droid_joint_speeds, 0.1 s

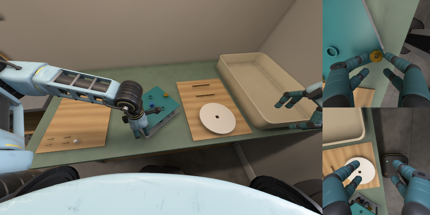R joints 131 102 -105 124 -82 115 24, 315 -422 1038, 0 -1 -100, -100 -1 0, 63, tips 19 -40 131, 19 40 131, -19 40 131, -19 -40 131. L joints 100 41 -106 136 -91 78 -67, 305 99 898, 0 0 -100, -94 -34 0, 30, tips 19 23 131, 19 -23 131, -19 -23 131, -19 23 131. Torso joints 662. Base. Camera 123 2 1349, 55 2 -84, 4 -100 0

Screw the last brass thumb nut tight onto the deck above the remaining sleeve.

[0.03, -0.04, 0.03, -0.03, 0.04, 0.04, 0.02, 0.43, 0.000, 0.000, 0.000, 0.000, 0.000, 0.000, 0.000, 0.000, 0.000, 0.000, 0.000, 0.000, 0.09, -0.12, 0.01, 0.01, 0.13, -0.03, 2.31, 0.73, 0.000, 0.000, 0.000, 0.000, 0.000, 0.000, 0.000, 0.000, 0.000, 0.000, 0.000, 0.000, -0.020, 0.000, 0.000, 0.00]
